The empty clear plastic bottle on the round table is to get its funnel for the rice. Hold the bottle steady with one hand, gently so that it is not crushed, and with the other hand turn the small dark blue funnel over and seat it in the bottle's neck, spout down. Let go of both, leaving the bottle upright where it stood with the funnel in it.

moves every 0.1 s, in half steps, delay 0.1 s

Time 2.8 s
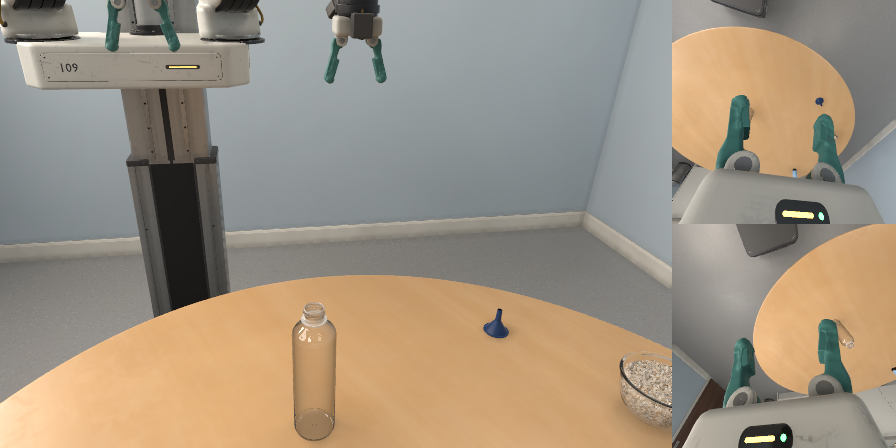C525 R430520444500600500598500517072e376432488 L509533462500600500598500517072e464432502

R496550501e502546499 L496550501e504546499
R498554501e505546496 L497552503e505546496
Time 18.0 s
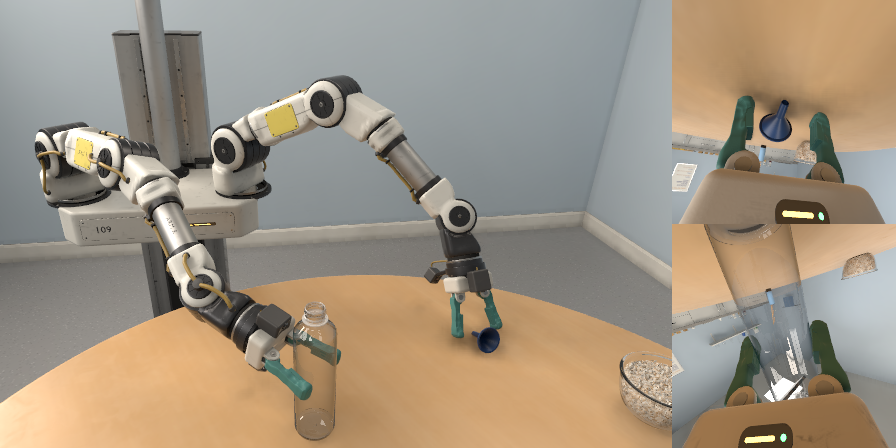C525 R499609374583526451550500586056e410568457 L566631422517585451594500534062e499546484

L508498467
L508500469502500499500
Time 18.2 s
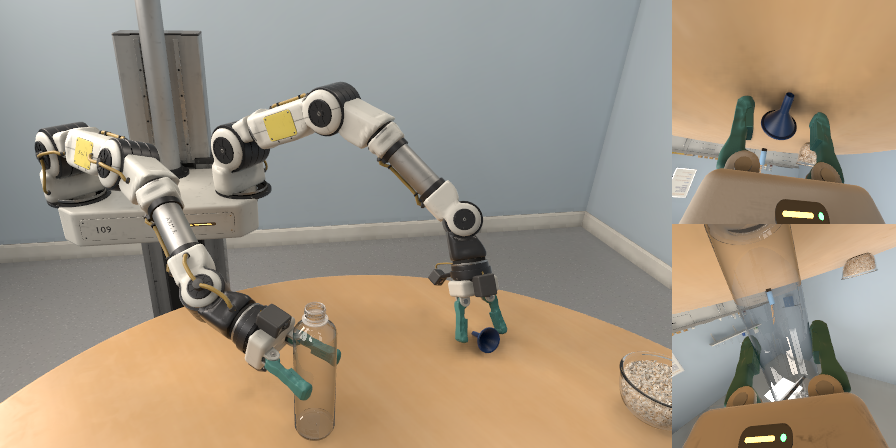C525 R499609373583526452550500586056e410568457 L567631419517586452594500533062e499549481

L507500473
L505498486
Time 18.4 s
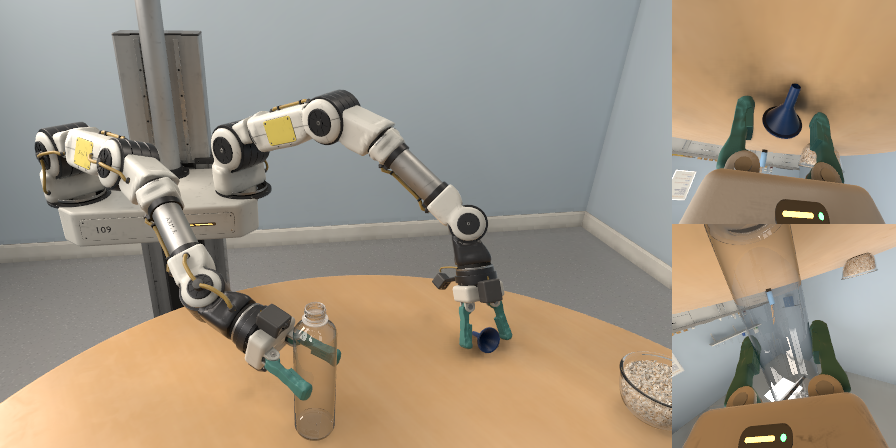C525 R499609373583526452550500586056e410568457 L568631416517587453594500533062e499552479

L501498496
hold
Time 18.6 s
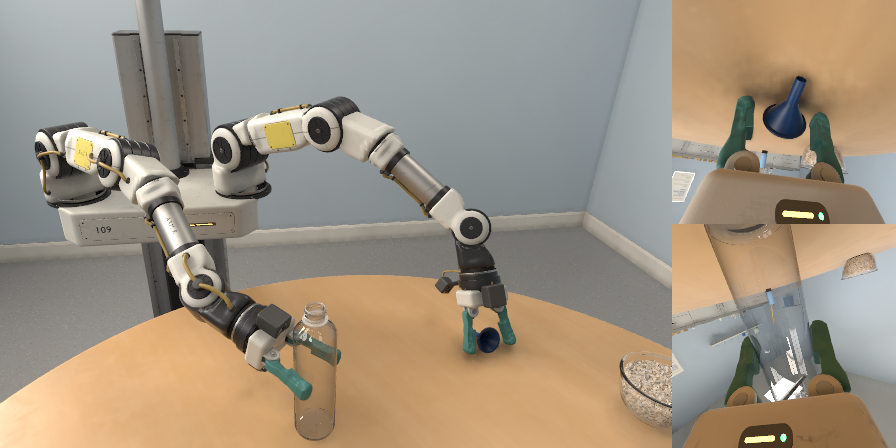C525 R499609373584526452550500586056e410568457 L568631415517587453594500533062e499553479

L499496502500500500477
L497496503
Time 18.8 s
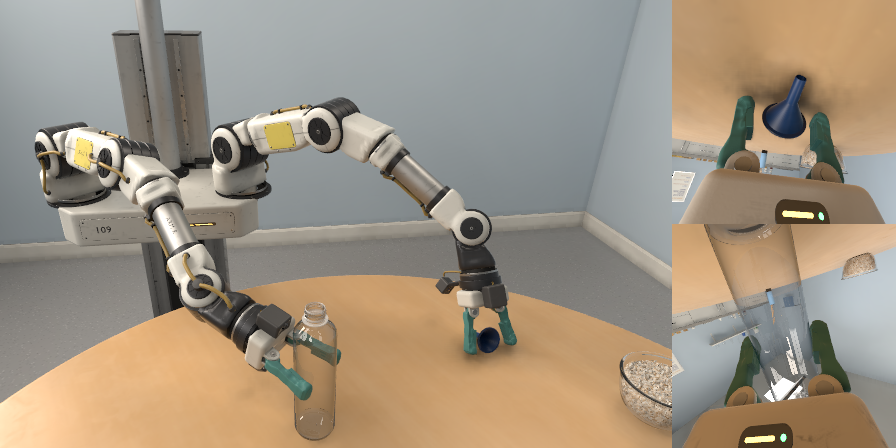C525 R499609373583526452550500586056e410568457 L568631415517587453594500533062e499553479

hold
hold
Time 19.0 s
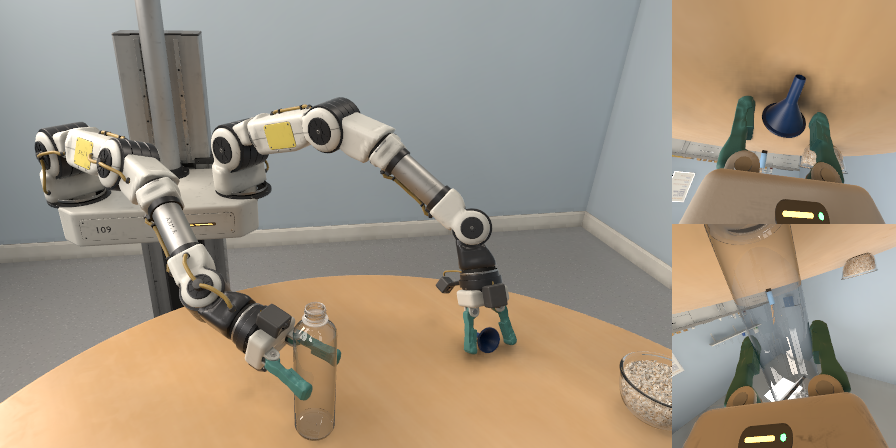C525 R499609373584526452550500586056e410568457 L568631415517587453594500533041e499553479

hold
hold
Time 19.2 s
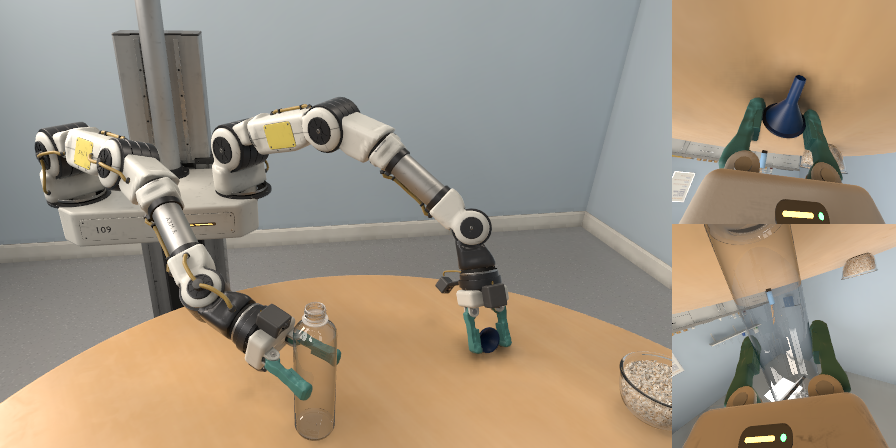C525 R499609373584526452550500586056e410568457 L568631415517587453594500533041e499553479

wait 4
L499478502495502497500
L496454501491506496500
L491428498484512494500
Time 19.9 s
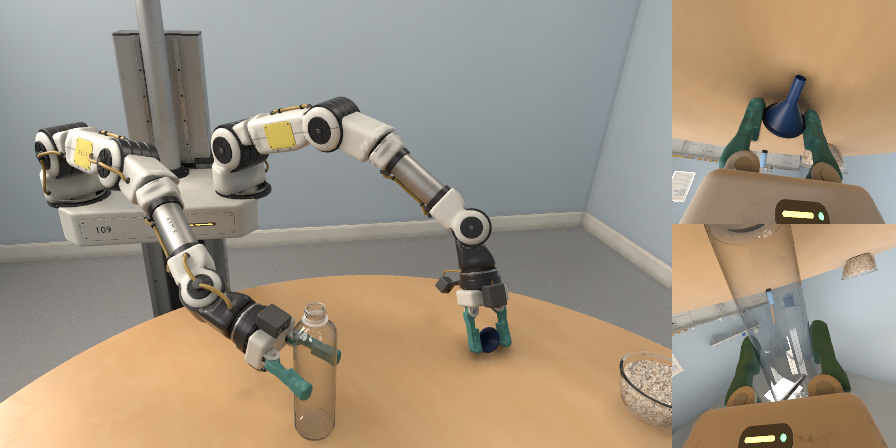C525 R499609373584526452550500587056e410568457 L568629415517586451595499532041e499550480

L483416490479516493500
L463412477476518494500e487448528
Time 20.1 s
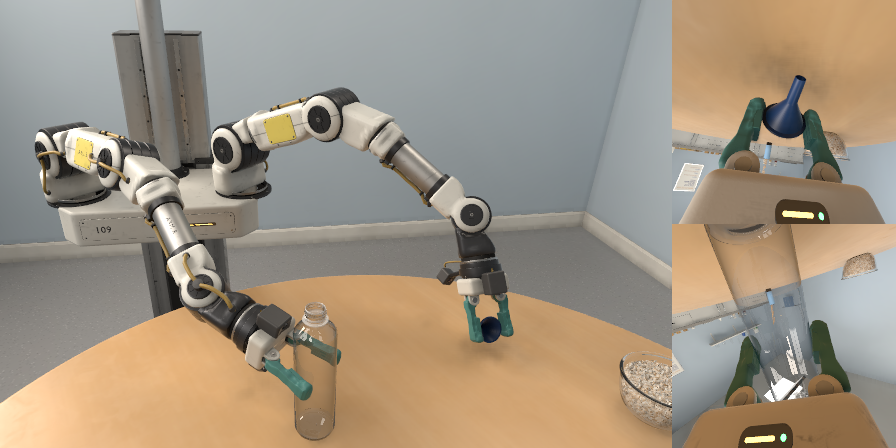C525 R499609373584526452550500587056e410568457 L567621415517582445596499528041e499544484

L441418466474520495500
L426422456474522495500
